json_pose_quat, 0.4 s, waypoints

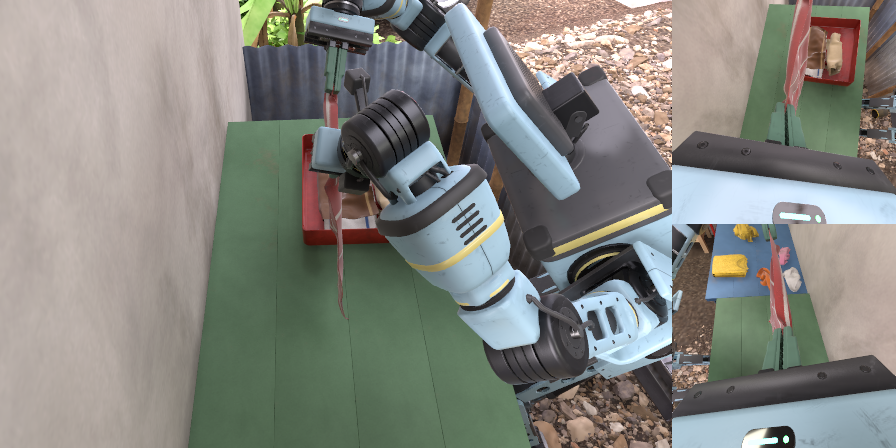R 540 -72 448, 16 79 -60, 97 0 26, 2. L 543 152 454, 19 -61 -77, -97 1 -25, 2. Base. Camera 583 736 974, -4 -68 -73, -100 6 0
{"right": {"position": [0.540, -0.072, 0.448], "rotation": [0.225, -0.591, -0.670, -0.389], "gripper": 0.002}, "left": {"position": [0.543, 0.152, 0.454], "rotation": [0.142, 0.634, -0.696, 0.306], "gripper": 0.002}, "base": [0.000, 0.000, 0.000]}

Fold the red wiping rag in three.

{"right": {"position": [0.550, -0.123, 0.452], "rotation": [0.211, -0.596, -0.673, -0.384], "gripper": 0.000}, "left": {"position": [0.553, 0.102, 0.456], "rotation": [0.159, 0.622, -0.693, 0.328]}}
